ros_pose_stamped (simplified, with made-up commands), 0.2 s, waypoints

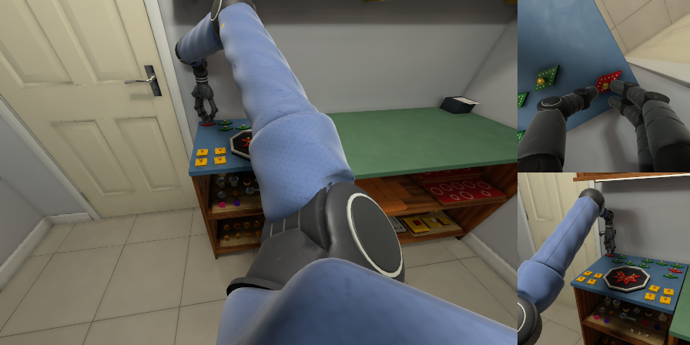R 805 -882 831, 0 0 -100, 100 -3 0, 18, tips 0 -21 177, 15 19 178, -15 19 178. Base. Head -64 39. Camera 94 -85 1270, 34 -69 -63, -90 -44 0
pose: {position: {x: 0.8051, y: -0.8823, z: 0.8305}, orientation: {x: -0.717, y: -0.697, z: -0.002, w: 0.001}}
gripper: {position: 0.0178}
thumb: {thumb_x: 0.0000, thumb_y: -0.0209, thumb_z: 0.1770}
index: {index_x: 0.0152, index_y: 0.0194, index_z: 0.1779}
middle: {middle_x: -0.0152, middle_y: 0.0194, middle_z: 0.1781}
base: {forward: 0.0000, left: 0.0000, turn_left: 0.000}
head: {pan: -1.112, tilt: 0.680}

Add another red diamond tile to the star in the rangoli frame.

pose: {position: {x: 0.8063, y: -0.8823, z: 0.8232}, orientation: {x: -0.718, y: -0.696, z: -0.002, w: -0.001}}
gripper: {position: 0.0161}
thumb: {thumb_x: 0.0000, thumb_y: -0.0184, thumb_z: 0.1769}
index: {index_x: 0.0152, index_y: 0.0176, index_z: 0.1779}
middle: {middle_x: -0.0152, middle_y: 0.0174, middle_z: 0.1781}
